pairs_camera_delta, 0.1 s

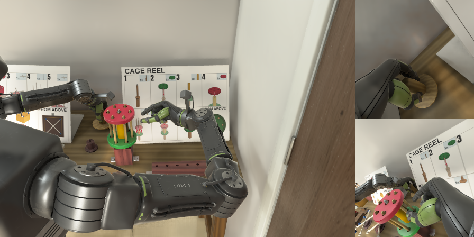R -112 -6 1071, -94 30 15, -6 -59 80, 13, tips 15 28 124, 15 68 126, 6 44 74, -10 40 66, -22 39 60. L -318 -5 1320, -1 80 60, -12 60 -79, 22, tips 15 -29 124, 23 -65 125, 6 -65 124, -10 -40 63, -21 -39 57. Base. Camera 836, 1 -80 -60

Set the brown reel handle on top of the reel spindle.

R: position x=+0 y=+0 z=+0 grip=+1 thumb thumb_x=+0 thumb_y=+0 thumb_z=+0 index index_x=+1 index_y=+0 index_z=+0 middle middle_x=+0 middle_y=+0 middle_z=+0 little little_x=+0 little_y=+0 little_z=+0 | L: position x=+0 y=-1 z=+0 grip=-15 thumb thumb_x=+4 thumb_y=-33 thumb_z=-14 index index_x=-2 index_y=+19 index_z=-7 middle middle_x=-1 middle_y=+16 middle_z=-6 ring ring_x=+0 ring_y=+0 ring_z=-3 little little_x=+1 little_y=+0 little_z=-2 | base forward=+0 left=+0 turn_left=+0.0
